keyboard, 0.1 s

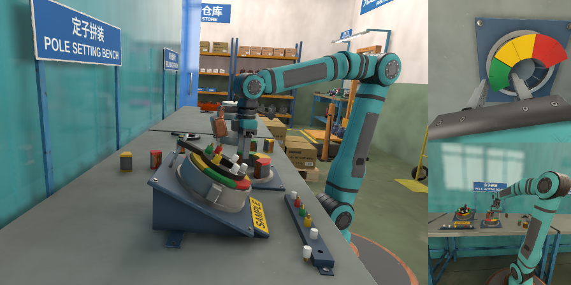R 113 256 934, 0 100 -1, 20 -1 -98, 51. Base. Camera 321, 1 23 97, 100 -6 0

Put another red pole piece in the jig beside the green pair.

> a4 r14 s2
